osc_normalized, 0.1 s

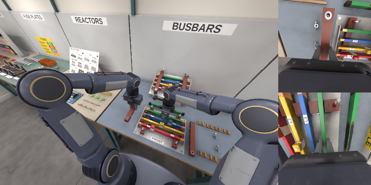R 449 9 44, 0 0 -100, 100 0 0, 12. L 390 215 111, 0 0 -100, -1 -100 0, 26. Base. Camera 49 33 617, 67 28 -69, 39 -92 0

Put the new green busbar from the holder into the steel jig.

[0.000, 0.001, -0.015, 0.005, -0.011, -0.001, 0.53, 0.000, 0.000, 0.000, 0.000, 0.000, 0.000, 1.00, 0.000, 0.000, 0.000]
